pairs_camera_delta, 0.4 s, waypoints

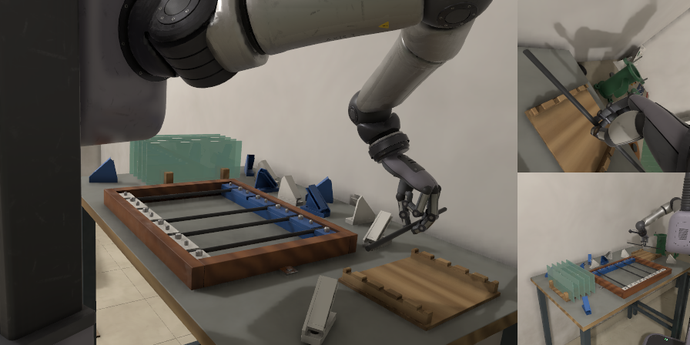R 249 84 714, -7 97 22, 71 20 -67, 4, tips 12 30 104, 20 46 106, 5 47 105, -8 35 48. Base. Camera 1113, 7 -97 -22

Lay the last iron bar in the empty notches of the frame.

position x=-36 y=-27 z=+87 rotation rx=+2.0 ry=-30.3 rz=-6.8 grip=-4 thumb thumb_x=+1 thumb_y=+5 thumb_z=-2 index index_x=-1 index_y=-4 index_z=-2 middle middle_x=+0 middle_y=-2 middle_z=-1 ring ring_x=+0 ring_y=-1 ring_z=+1 | base forward=+0 left=+0 turn_left=+0.0
